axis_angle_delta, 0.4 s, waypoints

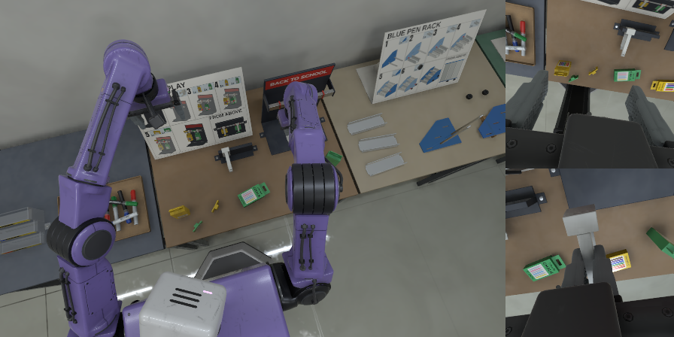R 519 -369 1044, 1 1 -100, 0 -100 -1, 12. L 549 1 1268, 0 0 -100, 0 -100 0, 94. Base. Camera 154 -134 1919, 29 -8 -95, -27 -96 0

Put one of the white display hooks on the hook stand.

right position: 1.2 -11.3 6.4; rotation: -0.47 0.88 -0.02 0.7; gripper: 0.0
base: 0.0 0.0 0.0
